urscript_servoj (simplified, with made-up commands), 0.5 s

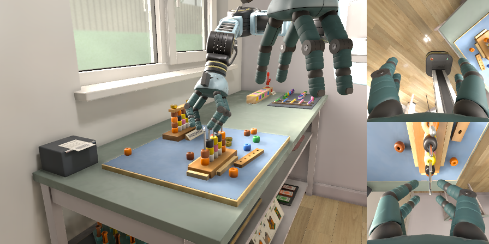R joints 103 57 -113 120 -100 51 111, 477 -141 141, 32 31 -90, -70 72 0, 34, tips 19 -25 131, 19 25 131, -19 25 131, -19 -25 131. L joints 114 49 -97 105 -72 96 -33, 446 185 289, 0 0 -100, 0 -100 0, 112, tips 19 66 131, 19 -66 131, -19 -66 131, -19 66 131. Torso joints 640. Base. Camera 684 526 337, -21 -94 -26, -97 23 -4
right: servoj([1.7939, 1.0023, -1.9778, 2.0938, -1.7443, 0.8880, 1.9459])
right: rq_move(177)
right: set_thumb([0.019, -0.025, 0.131])
right: set_index([0.019, 0.025, 0.131])
right: set_middle([-0.019, 0.025, 0.131])
right: set_ring([-0.019, -0.025, 0.131])
left: servoj([1.9925, 0.8468, -1.6962, 1.8402, -1.2521, 1.6819, -0.5771])
left: rq_move(0)
left: set_thumb([0.019, 0.066, 0.131])
left: set_index([0.019, -0.066, 0.131])
left: set_middle([-0.019, -0.066, 0.131])
left: set_ring([-0.019, 0.066, 0.131])
set_torso([0.640])
set_base([0.000, 0.000, 0.0000])

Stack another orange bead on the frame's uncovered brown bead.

right: servoj([1.7444, 1.0148, -1.9398, 1.8272, -1.6820, 0.8418, 1.8567])
right: set_thumb([0.019, -0.026, 0.131])
